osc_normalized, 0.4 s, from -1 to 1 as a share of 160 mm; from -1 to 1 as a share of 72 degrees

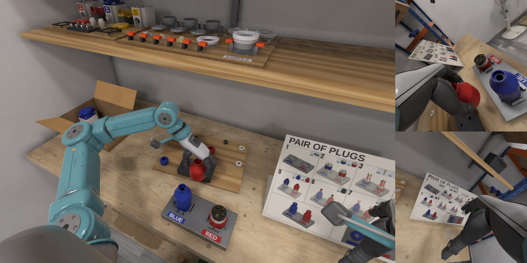R 491 -75 342, 9 11 -99, 99 6 10, 96, tips 15 -12 123, 21 106 124, 4 106 125. L 433 323 141, 0 0 -100, -59 81 0, 51, tips 15 -13 124, 22 -79 125, 4 -79 125. Base. Camera 202 -31 668, 42 64 -65, 84 -55 0

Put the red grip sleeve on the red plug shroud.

[0.000, 0.000, 0.000, 0.000, 0.000, 0.000, -1.00, 0.000, 0.000, 0.000, 0.000, 0.000, 0.000, 0.000, 0.000, 0.000, -0.065, -0.562, 0.064, 0.002, 0.000, 0.041, 0.24, 0.000, 0.000, 0.000, 0.000, 0.000, 0.000, 0.000, 0.000, 0.000, 0.000, 0.000, 0.000]
